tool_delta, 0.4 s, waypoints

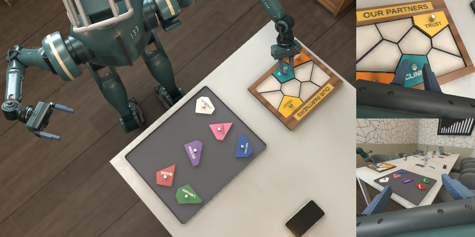R -520 1246 367, 96 7 -27, -24 -28 -93, 110. L 350 1467 656, 14 80 -59, -97 0 -23, 32. Base. Camera 2271, -8 95 29, 100 8 0

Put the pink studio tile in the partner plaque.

R500500500 L546564493492498510500 B500500500
